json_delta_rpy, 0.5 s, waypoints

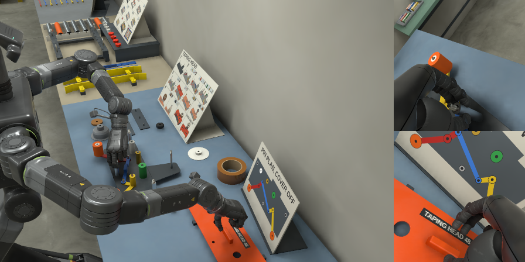R 579 -440 72, 0 0 -100, 100 0 0, 38, tips 15 20 124, 24 73 125, 6 73 125, -10 40 66, -21 39 60. L 313 3 81, 0 -5 -100, 44 90 -4, 6, tips 15 -36 124, 24 -56 125, 6 -57 125, -10 -37 59, -22 -40 52. Base. Camera 128 -1243 1063, 32 76 -56, 92 -38 1

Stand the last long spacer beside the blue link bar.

{"right": {"position": {"x": -1.3, "y": 0.1, "z": -39.1}, "grip": 0.22, "thumb": {"thumb_x": -0.9, "thumb_y": 6.2, "thumb_z": 0.0}, "index": {"index_x": 0.0, "index_y": -10.4, "index_z": 0.0}, "middle": {"middle_x": 0.0, "middle_y": -10.4, "middle_z": 0.0}, "ring": {"ring_x": 0.0, "ring_y": 0.2, "ring_z": 0.0}, "little": {"little_x": 0.6, "little_y": -0.2, "little_z": -0.4}}, "left": {"position": {"x": 0.2, "y": 0.3, "z": 16.2}, "grip": 0.13, "thumb": {"thumb_x": 0.4, "thumb_y": 3.9, "thumb_z": 0.4}, "index": {"index_x": 0.3, "index_y": -3.9, "index_z": 0.4}, "middle": {"middle_x": 0.0, "middle_y": -3.7, "middle_z": 0.5}, "ring": {"ring_x": -0.1, "ring_y": 0.0, "ring_z": 0.1}, "little": {"little_x": 0.6, "little_y": -0.2, "little_z": 0.6}}}
